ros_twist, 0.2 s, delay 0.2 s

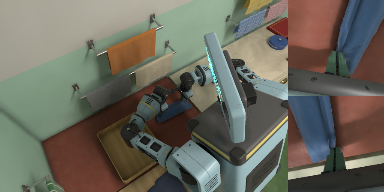R 444 -138 36, 0 0 -100, 100 -10 -1, 2. L 471 48 39, 0 0 -100, -100 9 0, 4. Base. Camera -16 511 1220, 45 -32 -83, -61 -79 -3

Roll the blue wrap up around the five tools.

right_twist: {linear: {x: 0.001, y: 0.000, z: -0.002}, angular: {x: 0.00, y: 0.00, z: 0.00}}
right_gripper: {position: 0.000}
left_twist: {linear: {x: 0.000, y: 0.000, z: 0.000}, angular: {x: 0.00, y: 0.00, z: 0.00}}
left_gripper: {position: 0.006}
cmd_vel: {linear: {x: 0.000, y: 0.000}, angular: {z: 0.00}}
